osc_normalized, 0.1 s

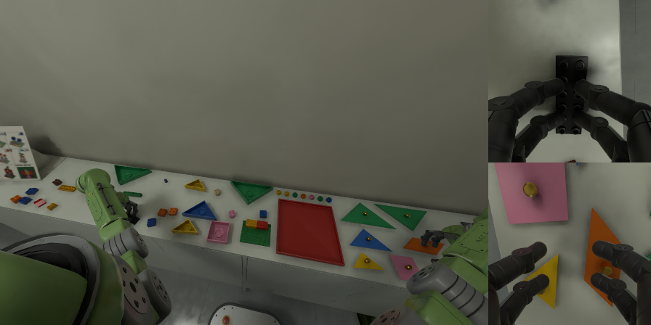R 439 -629 78, 1 -1 -100, 100 3 1, 43, tips 18 -29 147, 18 30 147, -18 29 147, -18 -30 146. L 384 608 23, 0 0 -100, -98 19 0, 9, tips 18 12 146, 18 -13 146, -18 -12 147, -18 13 147. Base. Camera 114 14 729, 71 13 -70, 18 -98 0

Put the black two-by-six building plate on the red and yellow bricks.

[0.000, 0.000, 0.000, 0.000, 0.000, 0.000, 0.32, 0.000, 0.000, 0.000, 0.000, 0.000, 0.000, 0.000, 0.000, 0.000, 0.000, 0.000, 0.000, -0.001, 0.002, 0.018, 0.000, 0.000, 0.000, 1.00, 0.000, 0.000, 0.000, 0.000, 0.000, 0.000, 0.000, 0.000, 0.000, 0.000, 0.000, 0.000, 0.000, 0.000, 0.000]
